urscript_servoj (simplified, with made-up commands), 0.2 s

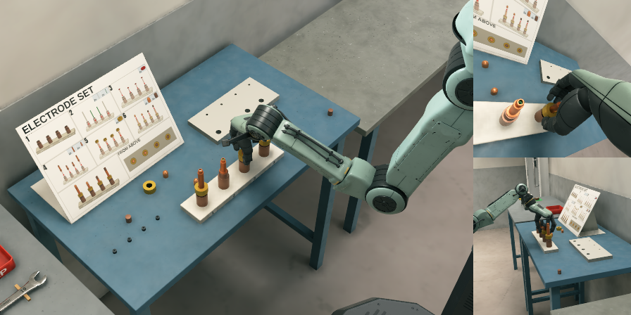R joints -18 9 107 -29 -92 46, 594 77 89, 0 -1 -100, 82 -58 0, 41, tips 19 26 148, 31 85 149, 8 86 150, -13 49 76. Torso joints 734. Base. Camera -164 1037 1402, 43 -52 -74, -77 -63 0
servoj([-0.3190, 0.1582, 1.8663, -0.5106, -1.6033, 0.8041])
rq_move(165)
set_thumb([0.019, 0.026, 0.148])
set_index([0.031, 0.085, 0.149])
set_middle([0.008, 0.086, 0.150])
set_ring([-0.013, 0.049, 0.076])
set_torso([0.734])
set_base([0.000, 0.000, 0.0000])

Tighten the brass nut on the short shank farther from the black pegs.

servoj([-0.2432, 0.1081, 1.9319, -0.3319, -1.4842, 0.5078])
rq_move(166)
set_thumb([0.020, 0.026, 0.148])
set_middle([0.008, 0.087, 0.150])
set_ring([-0.014, 0.049, 0.079])
